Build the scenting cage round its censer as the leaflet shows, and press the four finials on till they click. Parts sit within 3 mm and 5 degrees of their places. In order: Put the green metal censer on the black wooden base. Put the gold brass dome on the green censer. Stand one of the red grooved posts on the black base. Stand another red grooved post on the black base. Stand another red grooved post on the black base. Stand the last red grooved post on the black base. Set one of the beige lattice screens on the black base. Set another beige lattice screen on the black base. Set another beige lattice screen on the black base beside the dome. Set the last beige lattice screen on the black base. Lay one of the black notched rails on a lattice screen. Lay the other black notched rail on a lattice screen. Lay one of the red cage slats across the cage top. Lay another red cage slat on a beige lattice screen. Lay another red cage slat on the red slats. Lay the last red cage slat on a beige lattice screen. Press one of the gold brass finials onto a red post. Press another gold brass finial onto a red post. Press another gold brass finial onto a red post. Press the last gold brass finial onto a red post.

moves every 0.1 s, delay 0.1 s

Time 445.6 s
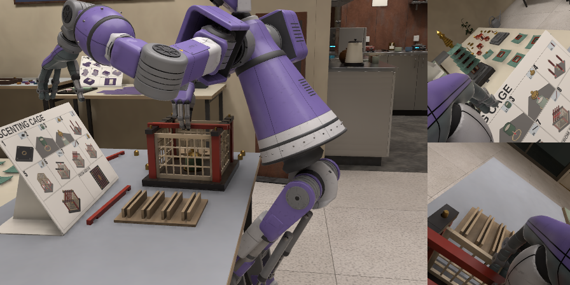C515 R476576584499600498477498403009t515535624i523559625m507559625r490542561e502541678 L401543528500600500585500447096t515512623i521394624m504394625r487393622e471524467

hold
R500499501500500500500
hold
R500500500
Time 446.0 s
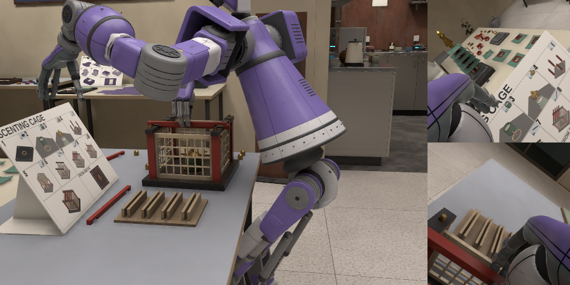C515 R476575584499600498477498403009t515535624i523559625m507559625r490542561e502539679 L401543528500600500585500447096t515512623i521394624m504394625r487393622e471524467

R499502500
R499503499501499500500
R499505500
R499506500
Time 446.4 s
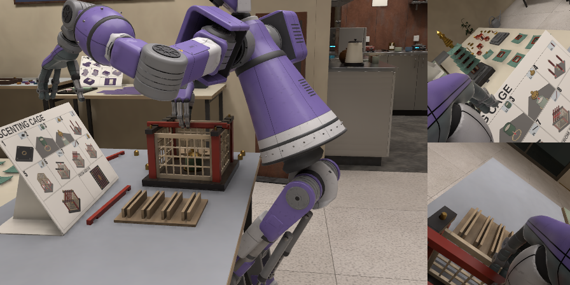C515 R476576584499600499478499403009t515535624i523559625m507559625r490542561e501539678 L401543528500600500585500447096t515512623i521394624m504394625r487393622e471524467

R500508500
R500507500
R500505500
hold
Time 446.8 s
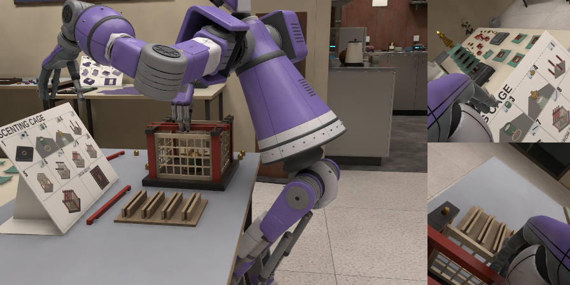C515 R476579584499600499478499403009t515535624i523559625m507559625r490542561e502541678 L401543528500600500585500447096t515512623i521394624m504394625r487393622e471524467

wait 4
L500501502
L500502503501500499500
Rt499505499i500498500r500500499 L500502504502500499500e497505502
L500502505502500499500e495508503
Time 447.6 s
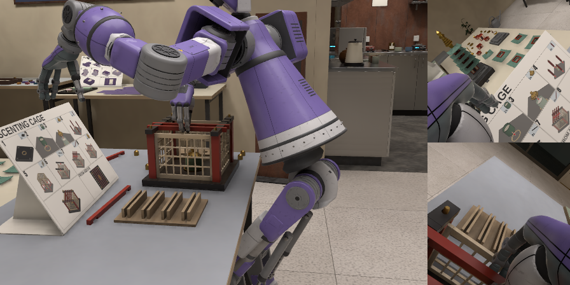C515 R476579584499600499477499403009t515535624i524559626m507559625r490542561e502541678 L401544529501600501585500447096t515512623i521394624m504394625r487393622e470525467

L500503507502500499500e495508503
L500504509503500498500e495506503
L500503510503500498500e493507504
L500503512503500498500e493509504
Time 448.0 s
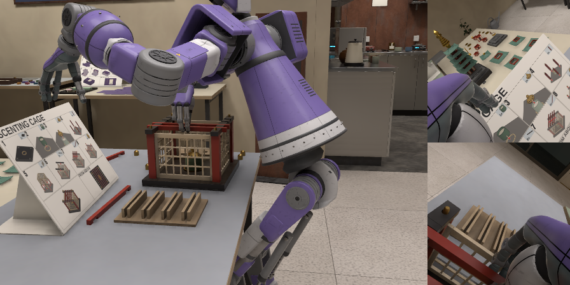C515 R476579584499600499477499403009t515535625i524559626m507559625r490542561e502541678 L402545532503600505585500447096t515512623i521394624m504394625r487393622e468528468

L500503513503500498500e493510504
L500502515504501499500e491509506
L500503516503501498500e489510507
L500502518503501498500e487508508
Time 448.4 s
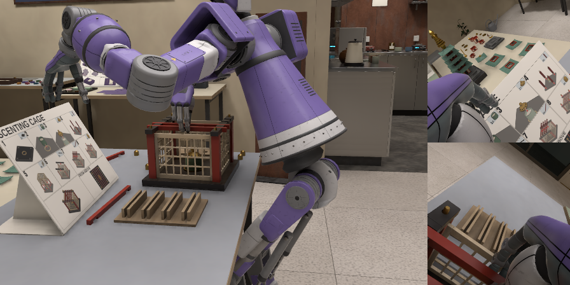C515 R476579584499600499477499403009t515535625i524559626m507559625r490542561e502541678 L402546538506599509584500446096t515512623i521394624m504394625r487393622e464532471

L499500519503501498500e487507508
L500500519503502498500e486506509
L500498520503502499500e486505509
L501498520502502499500e486505509
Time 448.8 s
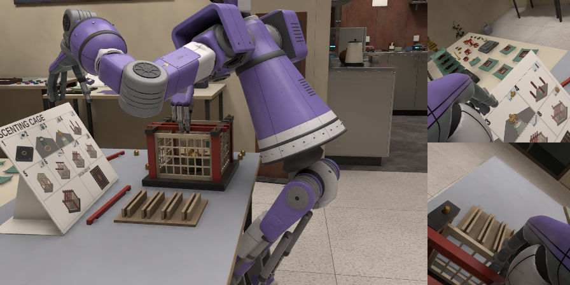C515 R476579584499600499477499403009t515535625i524559626m507559625r490542561e502541678 L402546546509599513583500444096t515512623i521394624m504394625r487393622e459534475

L501496521501502499500e485504510
L501495521501502499500e484501511
Rt501505499i500497499 L500495520e485499510
L501495519500501500500e485499510
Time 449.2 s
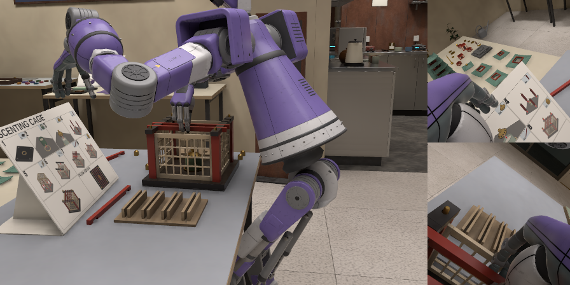C515 R476579584499600499477499403009t515535625i524559626m507559625r490542561e502541678 L403545554510599513582499442096t515512623i521394624m504394625r487393622e452534479

L501493518e485497511
L501492517499502501500e486495510
L501491516499501501500e486493510
L501492514498501501500e487493509
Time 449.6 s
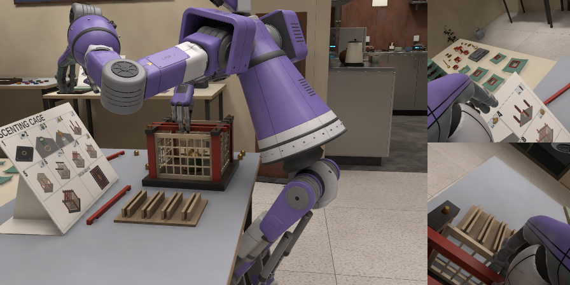C515 R476579584499600499477499403009t515535625i524559626m507559625r490542561e502541678 L403542561510599512581499441096t515512623i521394624m504394625r487393622e447531483

L501491512498500502500e488491509
L500491510498500502500e490490507
L500492509498499502500e491489507
L500492507497499502500e492488506
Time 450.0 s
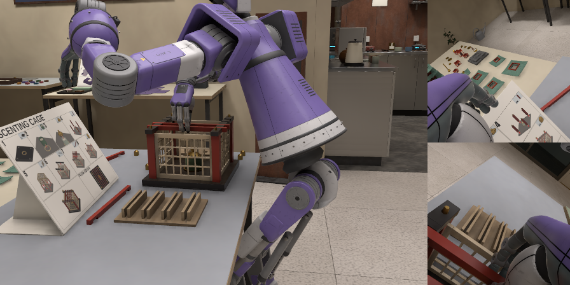C515 R476579584499600499477499403009t515535625i524559626m507559625r490542561e502541678 L404538566507599508581499441096t515512623i521394624m504394625r487393622e442528486

L500491506497499502500e493487505
L500492505498498502500e495488503
L499493503498498502500e496489503
L499494502498498502500e497490502
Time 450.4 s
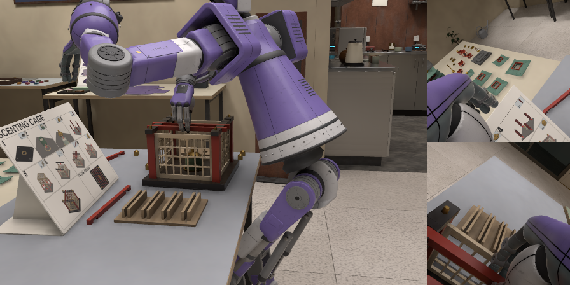C515 R476579584499600499477499403009t515535625i524559626m507559625r490542561e502541678 L404535568504600504582499443096t515512623i521394624m504394625r487393622e440523488

L499493502498498502500e497490502
L500494501498498502500e497490503
L500495500e498494502
L500496500499499501500e499494501
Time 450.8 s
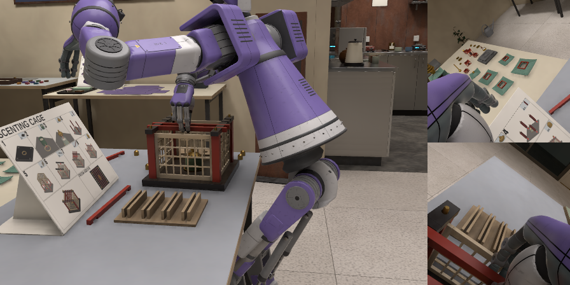C515 R476579584499600499477499403009t515535625i524559626m507559625r490542561e502541678 L403533568502600502584500445096t515512623i521394624m504394625r487393622e439520489

L499497500499499501500e499495501
L499497500499499501500e500493500
L500498500499499501500
hold
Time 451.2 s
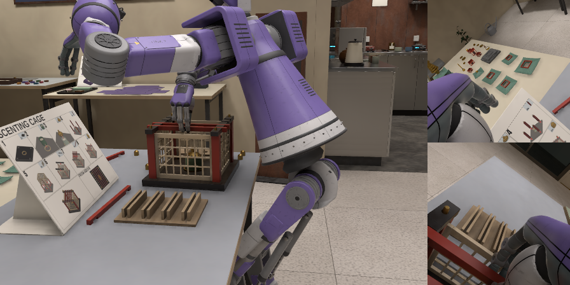C515 R476579584499600499477499403009t515535625i524559626m507559625r490542561e502541678 L403531568500600500584500446096t515512623i521394624m504394625r487393622e439517489

L500500500
hold
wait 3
Li501500500m501500500r500516501
Li502500500r500543492
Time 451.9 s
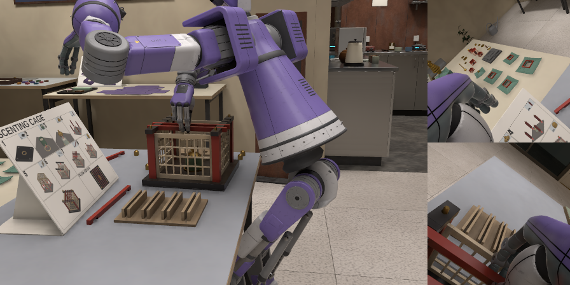C515 R476579584499600499477499403009t515535625i524559626m507559625r490542561e502541678 L403531568500600500585500447096t515512623i521394624m504394625r487398622e439517489

Li502500500m502500500r502561465
Lr503546448
hold
hold
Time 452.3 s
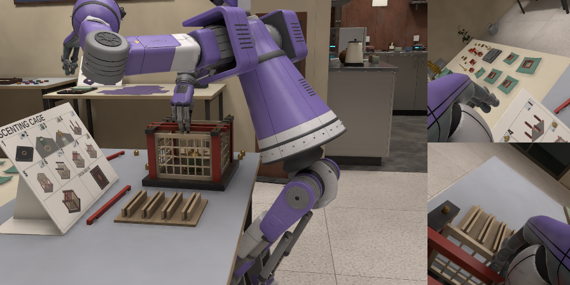C515 R476579584499600499477499403009t515535625i524559626m507559625r490542561e502541678 L403531568500600500585500447096t515512623i523394624m506394625r490460573e439517489

Lr500500494
Lr500499496
Rt500502500i500499500m500499500
Rt500499500i500501500m500501500
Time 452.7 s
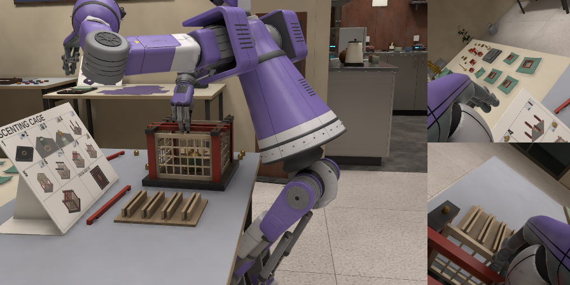C515 R476579584499600499477499403011t515534625i524560626m507560625r490542561e502541678 L403531568500600500585500447096t515512623i523394624m506394625r490460566e439517489

Rt500499500i500501500
R500500500t500498500i500502500m500502500
Rt500498500i500503500m500503500
Rt500495500i500505500m500505500
Rt500494500i500506500m500506500r500499503
Ri500504500m500503500r500499504
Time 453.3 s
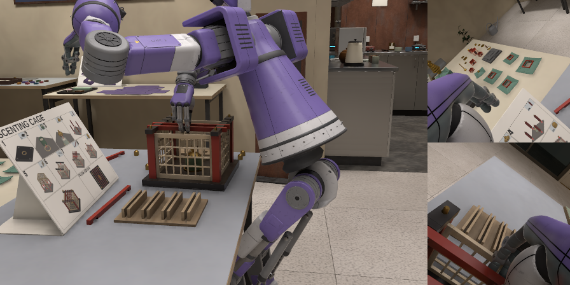C515 R476579584499600499477499403019t515530625i524564626m507564625r490541561e502541678 L403531568500600500585500447096t515512623i523394624m506394625r490460566e439517489

Rt500498499r500499504
hold
hold
Rr500500501
Ri499499499
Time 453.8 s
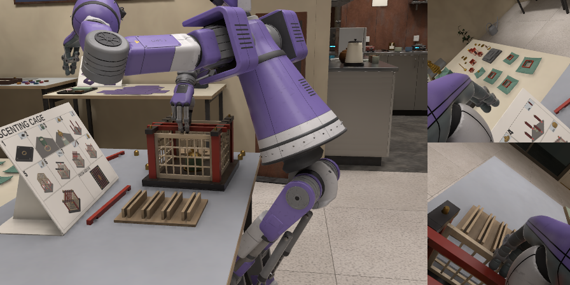C515 R476579584499600499478499403024t515527624i524566626m507566625r490540566e502541678 L403531568500600500585500447096t515512623i523394624m506394625r490460566e439517489

R500499500 Lt500498500i500505501m500502500
R500492500 L499504507t500493501i500510501m500507500
R500482500 L497509516500499500500t500488501i501514501m500512500
R500469500 L494515528t500486501i501512500m500512500
R500457500 L492521538500499500500t500488500i500511500m500512500
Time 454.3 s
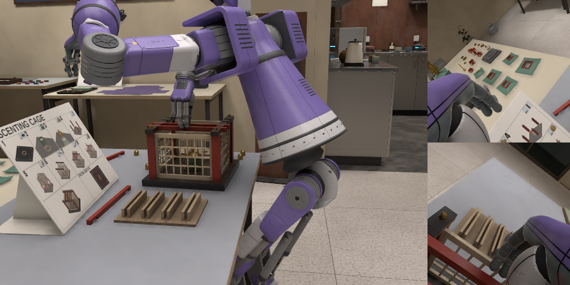C515 R476569584499600499477499403023t515527624i523566625m507566625r490540566e500537678 L401535576500600500585500447073t515498625i524411626m506407625r490460566e435520494

R500451500 L491524545500498500500t500488500i500511500m500512500
R500449500501500499500 L491526547t500487500i500511500m500512500
R500448502501501499500 L491526548500498500500t500488500i500512500m500512500
R501450504500502499500 L491525547500498500500t500490500i500512500m500512500
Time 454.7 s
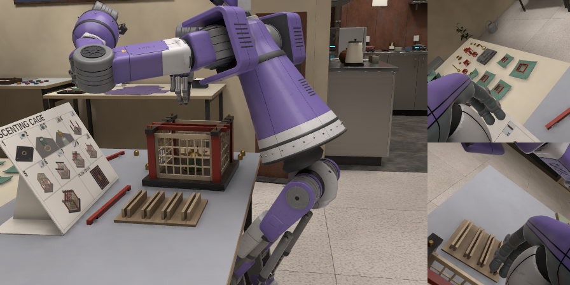C515 R476551584500600500477500403023t515527624i523566625m507566625r490540566e496524677 L399545593501600500586499450047t515484624i524424626m506421625r490460566e426527511

R502452512500504500500 L491526549t500491500i500506500m500512500e487512543
R504456521500507500500 L490526548500498501500t500491500i500506500m500505500e490510542
R507464534500512500500 L490526549t500497500m500505500
R510475545500516499500e541484531 L491526549501498501500t500497500
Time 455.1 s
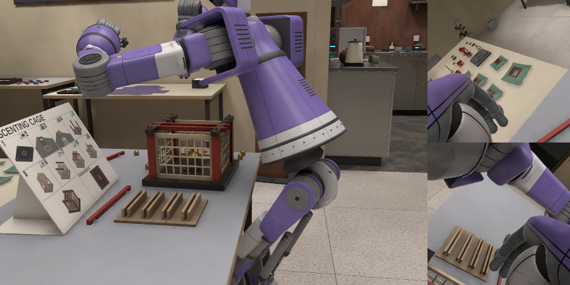C515 R478532594499600499465499407023t515527624i523566625m507566625r490540566e501513682 L395557615501600499588499452027t515475625i524434626m506432625r490460566e422531530

R511490552500518499500e552496535 L491527547501498501500t500495499i499503499m500504499r500500499
R511499555501518500500e559504534 L491530546t500498500i500500499m500501500
R511506555501518500500e564509530 L491535543500498500500i500499500
R511507555500519499500 L492539539
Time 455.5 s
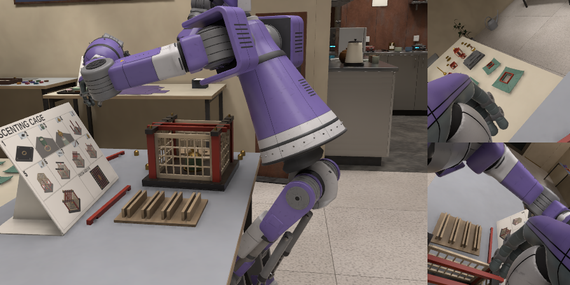C515 R483531617499600500442499419023t515527624i523566625m507566625r490540566e525513695 L392570634501600499589499454023t515472624i524434625m506434625r490460566e423536547

R511508554500519499500 L494543531501499501500r500500501
R512508555501519500500 L494549524501499501500
R512508554501518500500 L496551516
R511508555501519500500 L497556510e511520511
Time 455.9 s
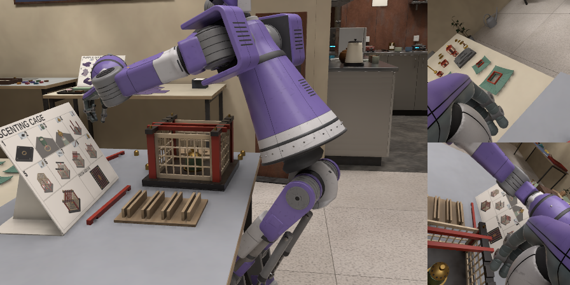C515 R489535639500600500422500437023t515527624i523566625m507566625r490540566e555517699 L390590643501600499589499455024t515473625i524433625m506434625r490460566e428544557

R511508555500519499500 L498554505e510519506
R511508554500519499500 L498551500
R511508554500519500500 L500543499
R511507555501519500500 L499531499
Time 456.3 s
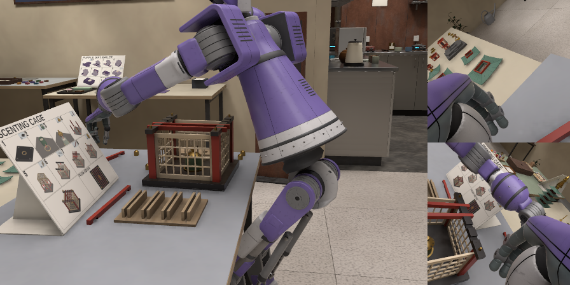C515 R494538661500600499408500461023t515527624i523566625m507566625r490540566e580514693 L390609644501600500589499455024t515473625i524433625m506434625r490460566e432552560

R512507555501519500500 L500516500
R511508554501519500500 L500507499
R511508554501519500500
R511508554501519500500e518495488
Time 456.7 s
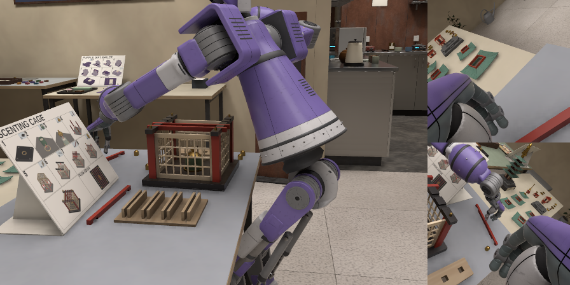C515 R499541683500600500401500486023t515527624i523566625m507566625r490540566e594509686 L390611644500600500589500455024t515473625i524433625m506434625r490460566e433553560

R511508553500518500500
R510507552500518500500
R509506541501514500500
R506504529501510500500
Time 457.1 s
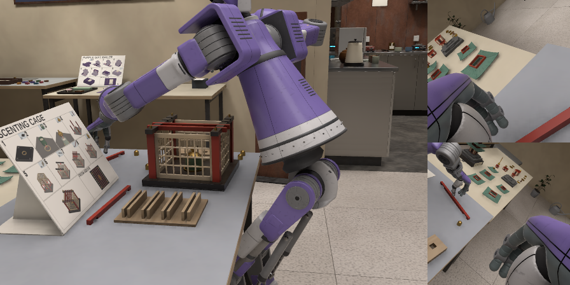C515 R503543701500600499400500507023t515527624i523566625m507566625r490540566e598508683 L390611644500600500589500455024t515473625i524433625m506434625r490460566e433553560

R504502516501506500500
R501501506
hold
hold
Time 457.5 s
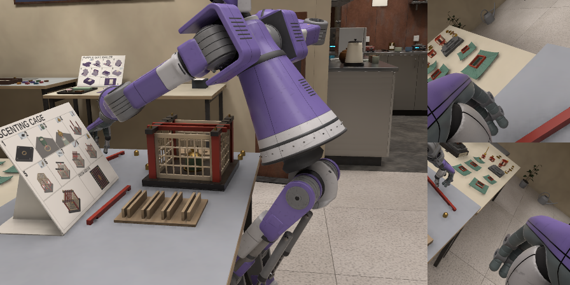C515 R504544705500600500401500512023t515527624i523566625m507566625r490540566e598508682 L390611644500600500589500455024t515473625i524433625m506434625r490460566e433553560

R500500500
R500500500
L500503500
L500512500
L500520500
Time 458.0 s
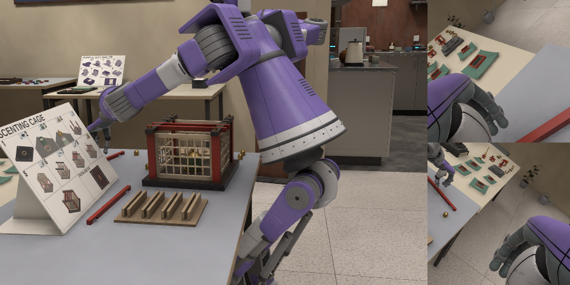C515 R504544705500600500401500512023t515527624i523566625m507566625r490540566e598508682 L390614644501600500589499455024t515473625i524433625m506434625r490460566e434554561

L500523500
L500520499t500495500i500505500m500505500
L501512500
L500505500t500495500i500505500m500505500
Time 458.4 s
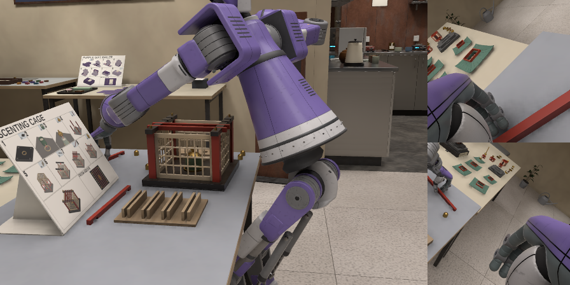C515 R504544705500600500401500512023t515527624i523566625m507566625r490540566e598508682 L390621644501600500589500455015t515468625i524438625m506438625r490460566e436557562

Lt500495500i500505500m500505500
Lt500495500i500505500m500505500
Lt500495500i500506500m500506500
Lt500498499i500501499m500501499
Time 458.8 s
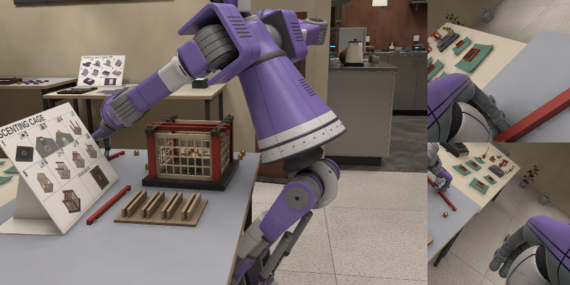C515 R504544705500600500401500512023t515527624i523566625m507566625r490540566e598508682 L390621644500600500589500455009t515466625i524442626m506442626r490460566e436557562

Lt500494498i499502499m500502498r500500498
Lr500500497
Lt500493498i500503499m500503499r500500497
Lr500500497
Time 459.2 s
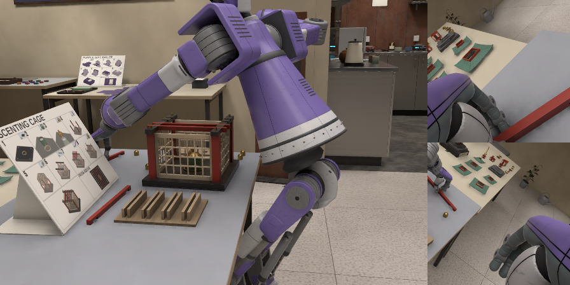C515 R504544705500600500401500512023t515527624i523566625m507566625r490540566e598508682 L390621644501600500589500455008t515466625i524442625m506442625r490460563e436557562

L500496500
L500487500
L500473500r500499499e491489494
L500460500e487483492
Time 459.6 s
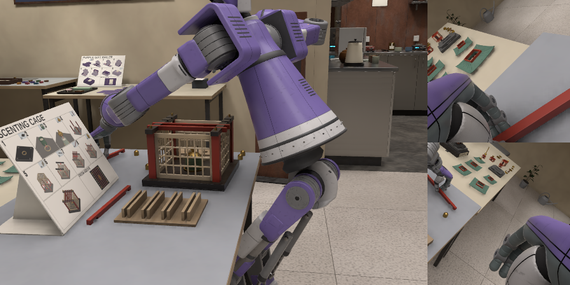C515 R504544705500600500401500512023t515527624i523566625m507566625r490540566e598508682 L390616643500600500590500455008t515465625i524442625m506442626r490459562e434555561

L500451501
L500447501
L500447500
L500446500
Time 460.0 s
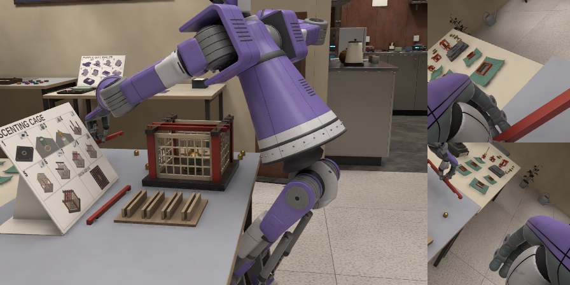C515 R504544705500600500401500512023t515527624i523566625m507566625r490540566e598508682 L390596643500600500589500455008t515465625i524442625m506442626r490459561e429547558

L501446500e490475500
L503447500499501500500e490474500
L507447501500504500500e491474500
L516451501500508499500
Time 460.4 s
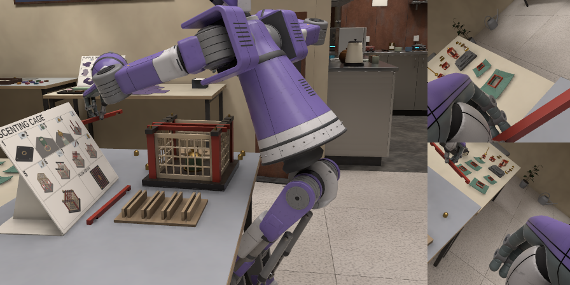C515 R504544705500600500401500512023t515527624i523566625m507566625r490540566e598508682 L392573643500600500588500453008t515465625i524442625m506442626r490459561e425537558

L525457501500512500500t501494499m500504499
L534466501499516500500
L540475502499519500500
L543486502500520499500
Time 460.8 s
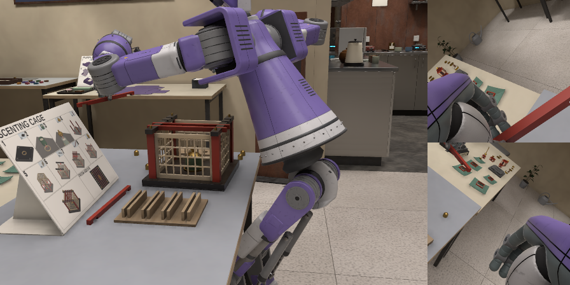C515 R504544705500600500401500512023t515527624i523566625m507566625r490540566e598508682 L407558644499600500574500433008t515466625i524442625m507442626r490459561e424533555

L543493502500520499500
L544498501500521499500
L544500502500520499500
L544501502500520499500e500502498
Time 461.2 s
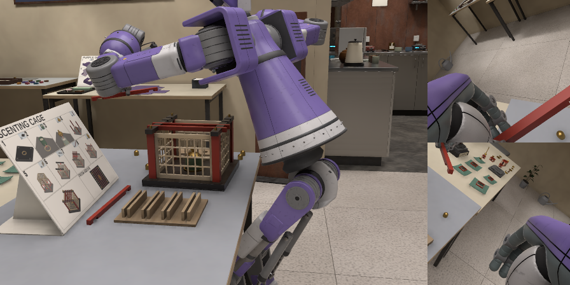C515 R504544705500600500401500512023t515527624i523566625m507566625r490540566e598508682 L422557644500600500555500417008t515466625i524442625m507442626r490459561e424534553

L543500502500520500500
L542500501500520500500
L544500502500521499500
L544500502499521499500
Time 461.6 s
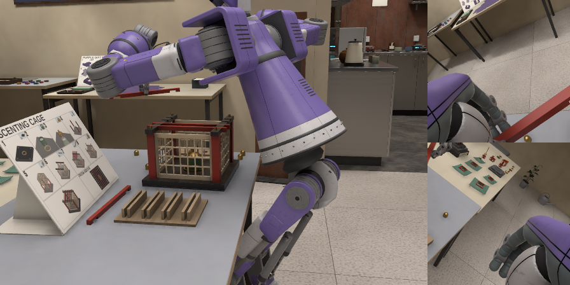C515 R504544705500600500401500512023t515527624i523566625m507566625r490540566e598508682 L442557644500600500526500403008t515466625i524442625m507442626r490459561e424535554

L543500502499520499500
L544501502500520499500
L543501502500520499500
L544500501500520500500
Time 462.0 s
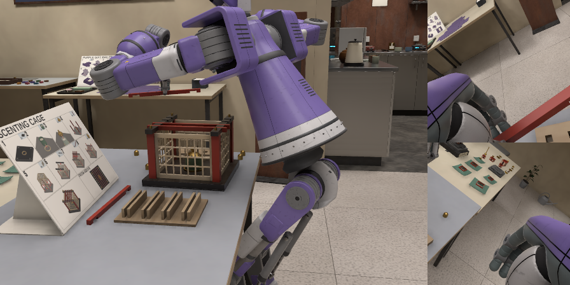C515 R504544705500600500401500512023t515527624i523566625m507566625r490540566e598508682 L458557644500600500501500400008t515466625i524442625m507442626r490459561e425537558

L543499501500520500500
L543500502500520500500
L543500502500520499500e506499519
L543500502500520499500
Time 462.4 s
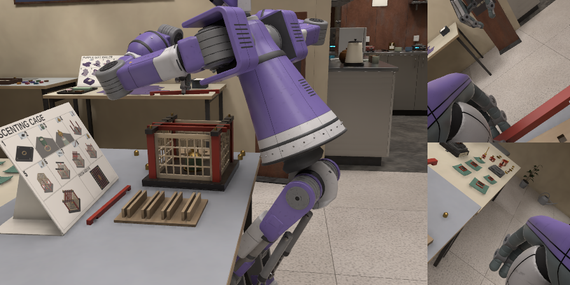C515 R504544705500600500401500512023t515527624i523566625m507566625r490540566e598508682 L476557644500600500472499404008t515466625i524442625m507442626r490459561e428537566

L542499502500520500500
L542500501500520500500
L538500501500517499500t502493498m499504498
L529500501500513499500
